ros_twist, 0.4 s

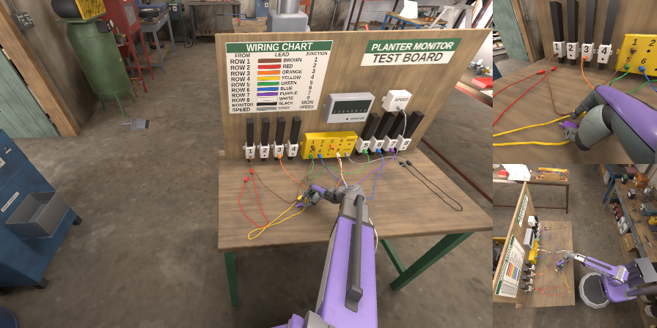R 598 -215 894, 1 60 -80, 100 -4 -2, 2, tips 15 33 122, 16 63 122, 6 37 87, -9 32 78, -18 32 71. Base. Camera 38 154 1692, 73 -14 -67, -19 -98 0

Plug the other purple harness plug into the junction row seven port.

twist: {linear: {x: 0.001, y: 0.000, z: -0.015}, angular: {x: 0.00, y: 0.00, z: 0.00}}
gripper: {position: 0.009}
thumb: {thumb_x: 0.000, thumb_y: -0.003, thumb_z: 0.000}
index: {index_x: 0.000, index_y: 0.000, index_z: 0.000}
middle: {middle_x: 0.000, middle_y: 0.000, middle_z: 0.000}
ring: {ring_x: 0.000, ring_y: 0.000, ring_z: 0.000}
little: {little_x: 0.000, little_y: 0.000, little_z: 0.000}
cmd_vel: {linear: {x: 0.000, y: 0.000}, angular: {z: 0.000}}
